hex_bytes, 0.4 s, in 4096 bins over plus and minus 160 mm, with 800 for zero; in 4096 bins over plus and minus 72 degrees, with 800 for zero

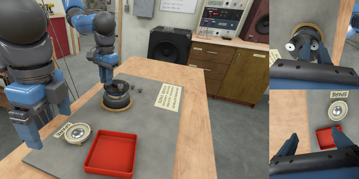R -174 258 245, 0 100 0, 18 0 98, 94. L -99 299 547, 0 100 0, -83 0 55, 23. Base. Camera 1287, 4 52 85, 100 -7 0

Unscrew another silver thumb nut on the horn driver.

8008008008008008000007FD8048028018008A398D800800800
